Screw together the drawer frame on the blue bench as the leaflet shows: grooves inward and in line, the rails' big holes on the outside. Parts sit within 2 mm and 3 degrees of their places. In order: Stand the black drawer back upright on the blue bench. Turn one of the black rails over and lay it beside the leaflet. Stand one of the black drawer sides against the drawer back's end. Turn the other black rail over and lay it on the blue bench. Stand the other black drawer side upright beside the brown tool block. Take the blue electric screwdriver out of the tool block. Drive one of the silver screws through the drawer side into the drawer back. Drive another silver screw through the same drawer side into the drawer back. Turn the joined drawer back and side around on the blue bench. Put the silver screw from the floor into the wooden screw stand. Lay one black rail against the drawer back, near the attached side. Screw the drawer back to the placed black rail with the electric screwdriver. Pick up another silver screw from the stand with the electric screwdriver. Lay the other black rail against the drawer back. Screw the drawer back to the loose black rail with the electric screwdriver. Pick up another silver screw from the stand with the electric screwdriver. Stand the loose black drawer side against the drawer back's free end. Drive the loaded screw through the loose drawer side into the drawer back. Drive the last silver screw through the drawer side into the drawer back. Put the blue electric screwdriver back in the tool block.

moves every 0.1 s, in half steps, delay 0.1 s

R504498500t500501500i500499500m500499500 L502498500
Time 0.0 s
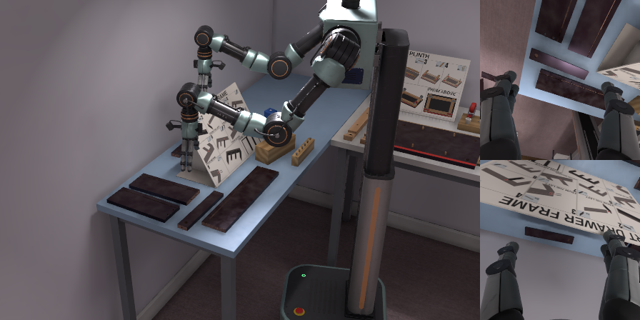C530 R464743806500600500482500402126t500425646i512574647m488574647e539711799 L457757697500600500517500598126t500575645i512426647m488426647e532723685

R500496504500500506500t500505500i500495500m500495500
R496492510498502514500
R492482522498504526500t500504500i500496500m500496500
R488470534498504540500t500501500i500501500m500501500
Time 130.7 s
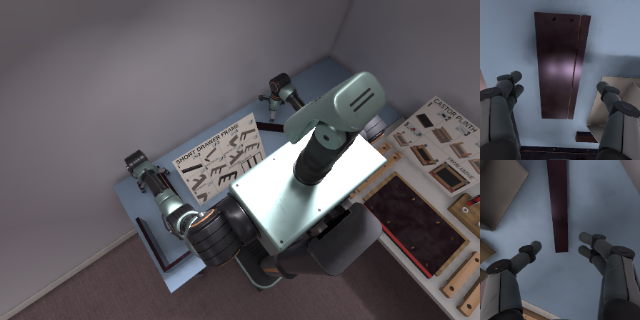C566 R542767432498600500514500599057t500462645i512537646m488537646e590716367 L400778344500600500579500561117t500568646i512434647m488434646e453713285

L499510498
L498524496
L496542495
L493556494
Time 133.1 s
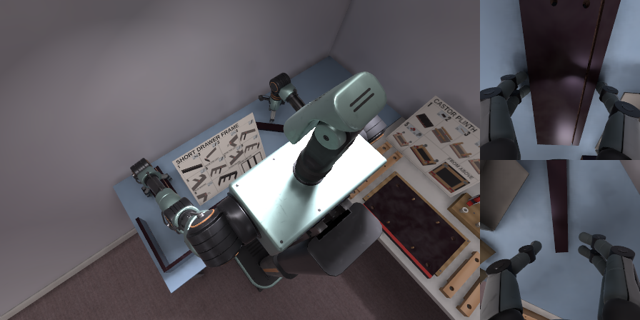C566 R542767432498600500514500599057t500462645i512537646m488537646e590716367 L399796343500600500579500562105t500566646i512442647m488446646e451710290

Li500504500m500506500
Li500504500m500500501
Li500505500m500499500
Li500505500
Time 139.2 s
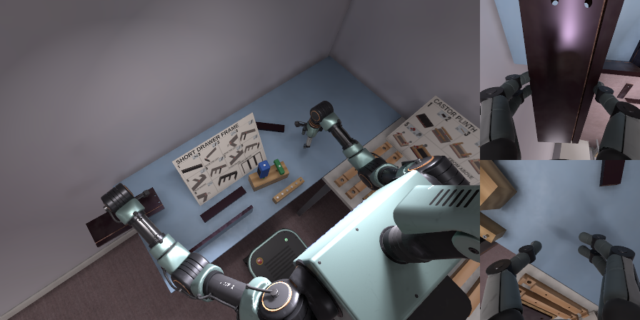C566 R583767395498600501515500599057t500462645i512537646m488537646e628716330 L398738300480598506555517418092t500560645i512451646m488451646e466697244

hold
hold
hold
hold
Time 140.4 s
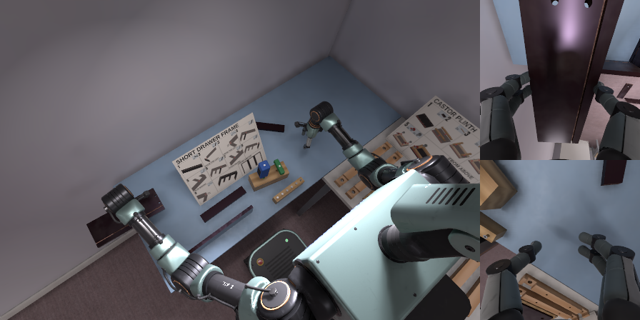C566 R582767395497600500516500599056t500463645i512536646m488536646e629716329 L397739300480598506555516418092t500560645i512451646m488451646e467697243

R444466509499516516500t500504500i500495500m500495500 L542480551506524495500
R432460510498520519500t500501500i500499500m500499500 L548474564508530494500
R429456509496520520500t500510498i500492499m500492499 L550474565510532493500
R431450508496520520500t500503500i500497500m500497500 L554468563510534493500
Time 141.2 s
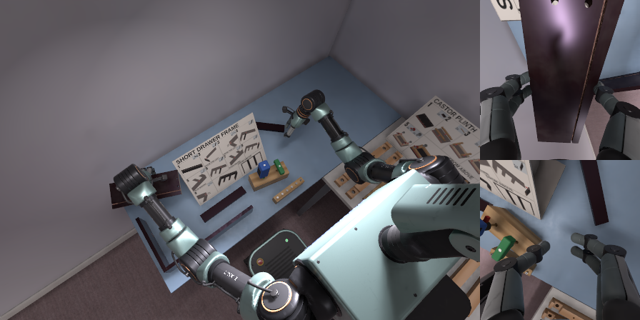C566 R555750398474596499539511591030t500477644i512524645m488524645e615713335 L416729324494597524519524405092t500560645i512451646m488451646e472697254

R435442502493516519500 L560460556514536496500
R438440500492516519500 L558458552514534496500
R437436499492516519500 L560456551513534498500
R440436495491514518500 L562456548513536500500
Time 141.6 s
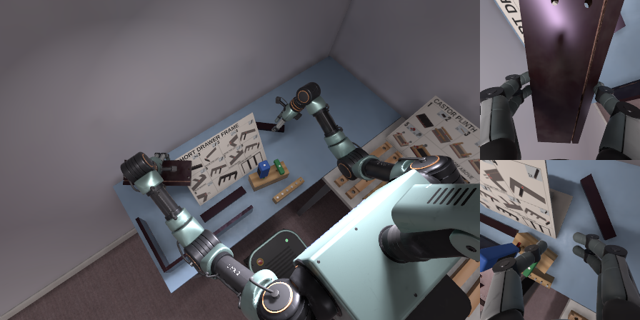C566 R541739399461592498548522585039t500471645i512528647m488528647e607711338 L428722336504594533497533406092t500560645i512451646m488451646e475696261

R442436494491514518500 L564458547515536499500
R444434493489514519500 L565464544515536499500
R446432493489512519500 L566472546516538501500
R448432489488510517500 L569474547519540502500
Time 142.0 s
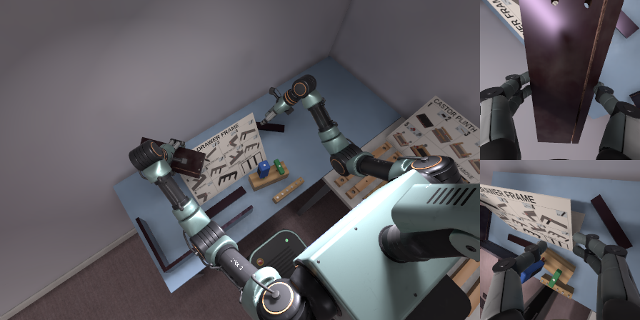C566 R529727398450587497553533579039t500471645i512528647m488528647e600707340 L440715346513591539476541412092t500560645i512451646m488451646e479695268

R450432488488510517500 L571476546521540501500
R450428488488510517500 L573474543521538501500
R451426486487510515500 L572474541521538501500
R454424482487508515500 L574470540523538502500
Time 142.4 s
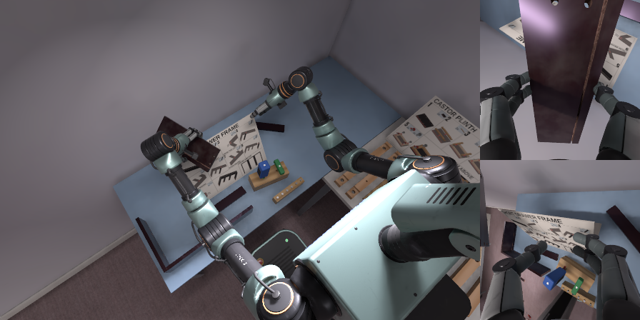C566 R518713397440580494554546571039t500471645i512528647m488528647e593703343 L454710356524586545452551428092t500560645i512451646m488451646e484695273

R457428480487508515500 L573470536523538502500
R459426479487508515500 L574468534524536504500
R459424479486506513500 L574468531524536504500t500449492
R463426478486504513500 L574466529524534504500
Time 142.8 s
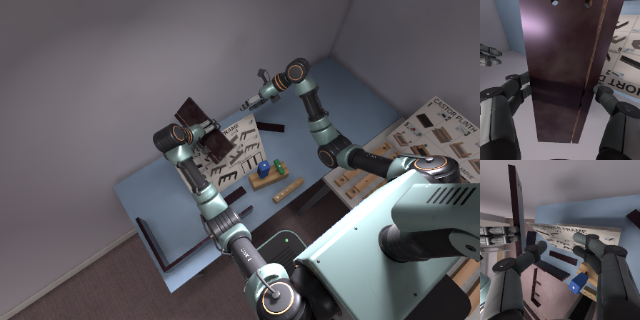C566 R506696393431571491552559562039t500471645i512528647m488528647e586698344 L471704366537578551433560456092t500560645i512451646m488451646e491695278

R467434478488504512500 L566468526523530502500
R476448482491504509500 L549474519519524502500
R484464485494502505500 L533482509512516501500
R493484490 L517488503507508501500
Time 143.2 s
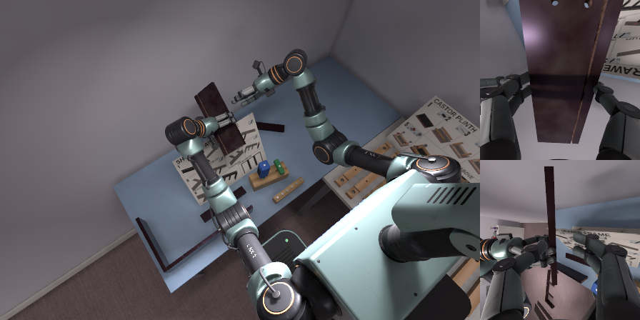C566 R499682389425565487549568554039t500471645i512528647m488528647e580693346 L485698372547571553425563482092t500560645i512451646m488451646e497694282

R499492494499500503500
hold
hold
hold
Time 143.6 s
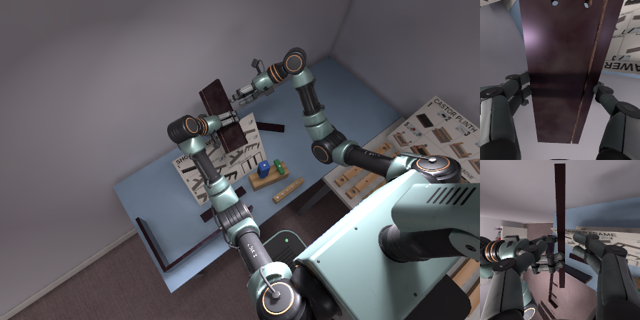C566 R498680388424563486548570553039t500471645i512528647m488528647e580693346 L487697373548569554424563487092t500560645i512451646m488451646e497694283

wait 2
R503498496
hold
R503498496
R503498496
hold
Rt500502500i500497500m500497500
R496504495t500507499i500494499m500494499
R487510495t500502500i500497500m500498500
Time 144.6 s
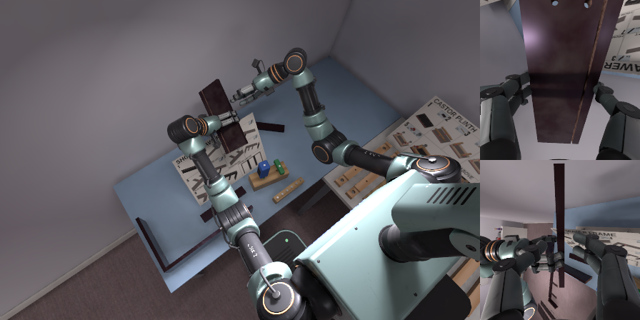C566 R498680388424563486548570553039t500472645i512528647m488528647e580693346 L487697373548569554424563486092t500560645i512451646m488451646e497694283

R475520494498502501500t500509498i500493498m500492498
R465528492t500498501i500501500m500501500
R460534490497502499500
R461532492
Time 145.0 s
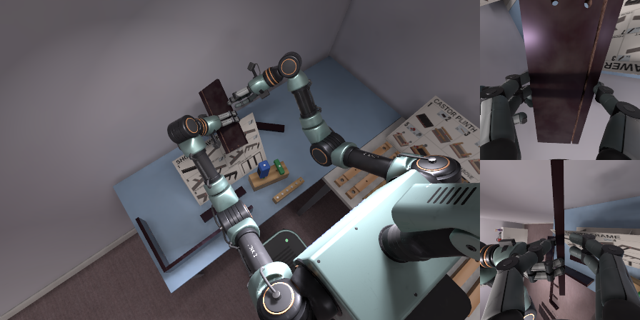C566 R494685388423563486548570552026t500478644i512522646m488522646e578693343 L487697373548569554424563486092t500560645i512451646m488451646e497694283

R471522494498502501500
R482514495
R493506494
hold
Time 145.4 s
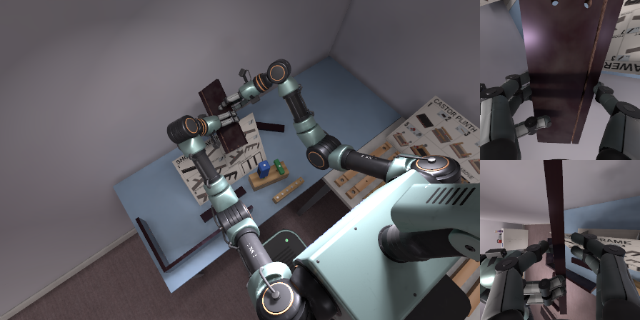C566 R487690387423563486549571551034t500474646i512525646m488525646e575693341 L486697373548569554424564486092t500560645i512451646m488451646e497694283

hold
Rt500505499i500497500m500496500
Rt500506500i500496500
Ri500496500m500495500
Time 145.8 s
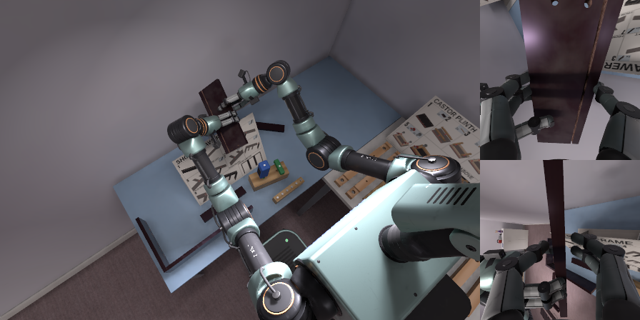C566 R486690386423563486549571551031t500476645i512524646m488523646e574693340 L487697373548569554424563486092t500560645i512451646m488451646e497694283

Rt500505500i500496500m500495500
Rt500505500i500496500m500496500
Rt500505500i500496500m500495500
Rt500505500i500496500m500495500
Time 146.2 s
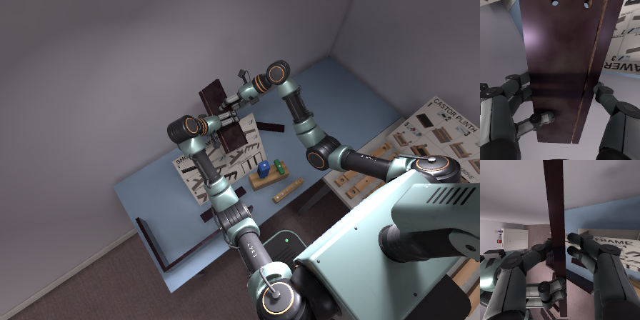C566 R486691387423563486549571551019t500482645i512519646m488518646e574693340 L486697373548569554424564486092t500560645i512451646m488451646e497694283

Rt500505500i500496500
Rt500505500i500496500m500495500
Rt500500499i500496500m500500501
Rt500502499i500499500m500499500
Rt500517492i500489496m500488495
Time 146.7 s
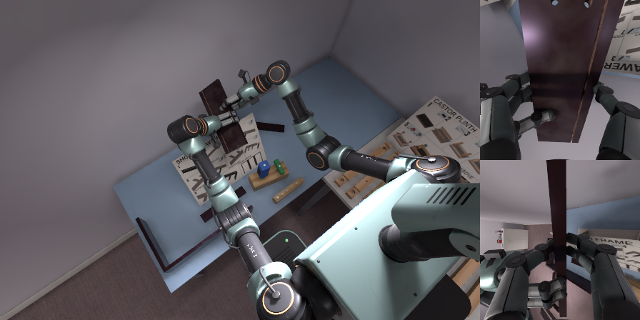C566 R486690387423563486549571551012t500485646i512515647m488515647e574693340 L486697373548569553424563486092t500560645i512451646m488451646e497694283

Rt500531483i500479490m500477489
Rt500539473i500471484m500469483
Rt500537474i500471484
Ri500470484m500469483
hold
R504498498t500536475
